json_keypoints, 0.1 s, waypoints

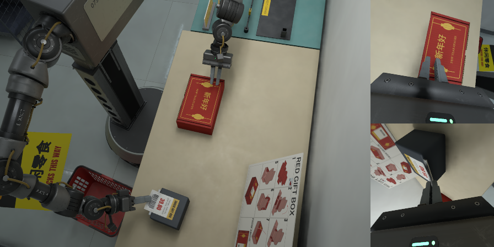R 453 -465 96, 58 58 -58, -66 -8 -75, 3. L 468 70 134, 13 -57 -81, -98 -22 -1, 12. Base. Camera 776 -539 1288, -26 31 -91, 88 47 -9
{"right": {"points": [382.7, -534.3, 164.9, 460.2, -464.4, 104.6, 444.9, -466.2, 87.2]}, "left": {"points": [451.8, 138.0, 231.2, 451.9, 66.2, 133.7, 483.5, 73.3, 134.0]}, "base": [0.0, 0.0, 0.000]}

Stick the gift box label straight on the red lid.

{"right": {"points": [387.8, -532.8, 204.0, 464.3, -463.6, 141.9, 450.7, -465.2, 126.8]}, "left": {"points": [453.9, 136.6, 230.0, 453.7, 64.9, 132.4, 485.4, 72.0, 132.6]}, "base": [0.4, 0.0, 0.002]}
